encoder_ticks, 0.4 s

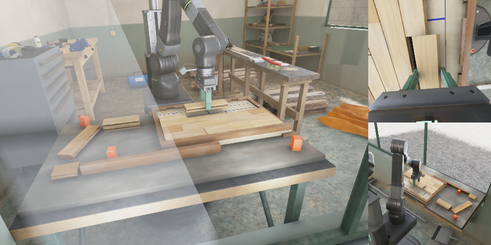R joints -25 29 105 0 47 -64, 440 108 873, 0 0 -100, -100 1 0, 55. Torso joints 400. Base. Camera 1297 -158 1226, -88 18 -43, 22 97 -5
1761,2375,3240,2049,2579,1317,55,400,0,0,2048

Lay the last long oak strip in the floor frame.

1761,2395,3248,2049,2549,1316,45,400,0,0,2048
